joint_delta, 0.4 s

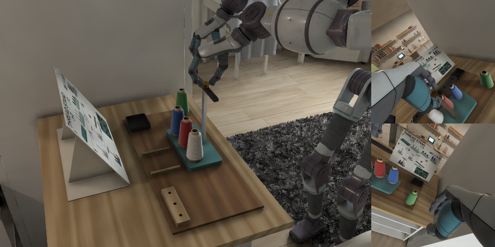R joints 53 107 -63 140 37 -53 86, 435 -483 202, 1 0 -100, 92 -39 1, 31, tips 22 32 153, 33 84 155, 9 84 154. L joints 111 19 -101 109 47 -58 71, 658 -198 271, 12 -9 -99, -82 56 -15, 22, tips 29 -39 152, 34 -85 154, 8 -77 153. Torso joints 520. Camera 1340 646 807, -49 -68 -54, -81 58 0

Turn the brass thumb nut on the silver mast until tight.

R500500500500500500500501t500500500i500500500m500500500 L502458508502473350654507t495505500i500501500m501495501
